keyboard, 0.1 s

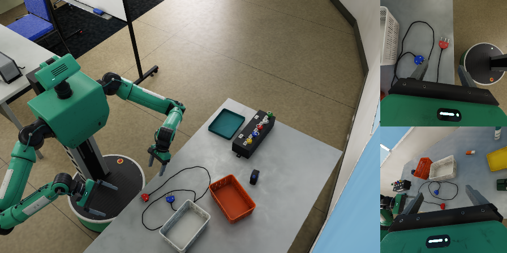R -415 1249 652, 80 60 -9, -41 44 -80, 110. L -246 1386 899, -33 86 -39, -68 8 73, 77. Camera 1535, -4 76 65, 100 5 0

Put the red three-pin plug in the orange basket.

L> a16 f13 s18 i2 e1 x5
